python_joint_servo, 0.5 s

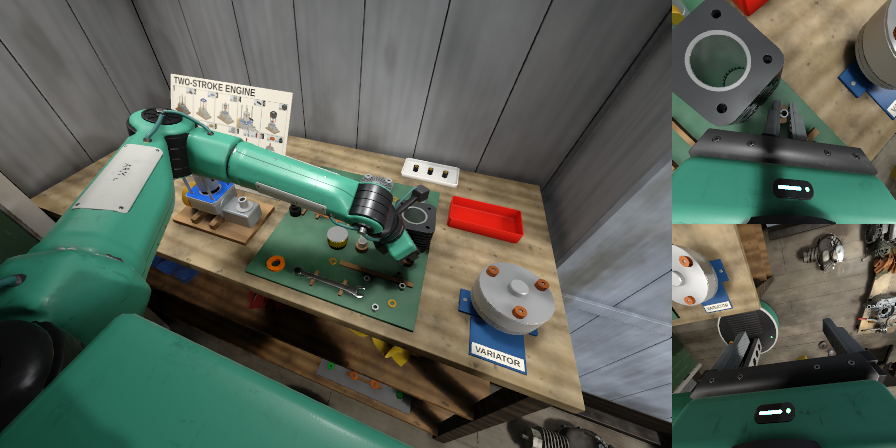R joints 150 83 -128 125 -72 104 -139, 397 -424 253, 0 0 -100, 0 -100 0, 110. L joints 89 35 -104 117 -121 48 42, 550 10 48, 35 -45 -82, -79 -61 0, 11. Torso joints 578. Base. Head 22 46. Camera 129 28 549, 64 26 -73, 37 -93 0
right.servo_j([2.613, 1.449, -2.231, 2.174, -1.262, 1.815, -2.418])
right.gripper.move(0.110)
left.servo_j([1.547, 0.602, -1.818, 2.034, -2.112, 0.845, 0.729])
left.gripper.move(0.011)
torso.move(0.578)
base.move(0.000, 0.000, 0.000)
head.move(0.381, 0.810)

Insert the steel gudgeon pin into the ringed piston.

left.servo_j([1.565, 0.606, -1.806, 2.040, -2.081, 0.857, 0.718])
left.gripper.move(0.007)
head.move(0.379, 0.810)
